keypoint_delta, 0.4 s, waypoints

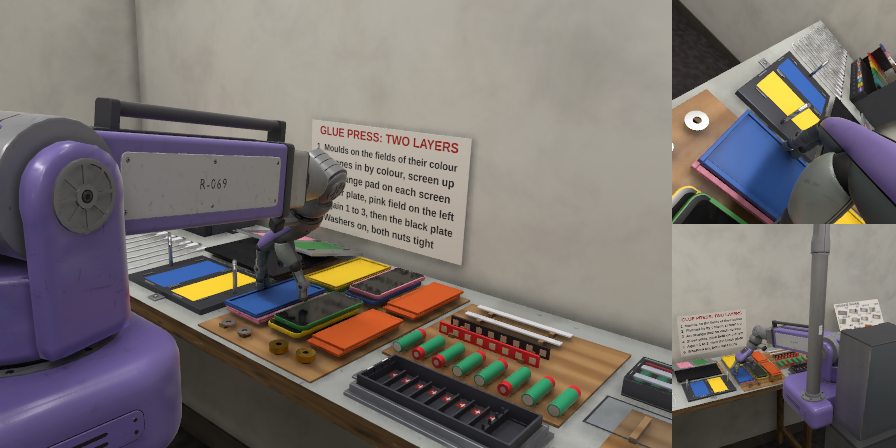R -84 392 1002, 14 99 1, -73 9 68, 87, tips 15 -4 122, 24 99 121, 6 99 123, -9 31 78, -18 32 70. Base. Camera 1237, 1 27 96, 100 -2 0

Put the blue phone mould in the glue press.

R485500514502499497496500503t500500499i500500501m500500500r500500500l501500500 B500500500
